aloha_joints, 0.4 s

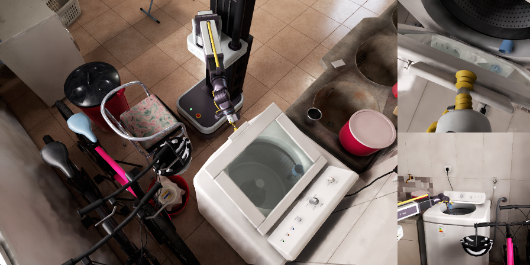R joints -53 94 93 12 28 -41 -74, 445 624 1090, 23 82 -52, -83 -12 -55, 40. Torso joints 648. Camera 970 925 2248, -29 -34 -90, -72 69 -3
[-0.925, 1.644, 0.093, 0.012, 0.494, -0.718, -1.287, 1.00, 0.648]

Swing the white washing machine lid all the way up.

[-0.951, 1.757, 0.113, 0.033, 0.568, -0.723, -1.264, 1.00, 0.648]
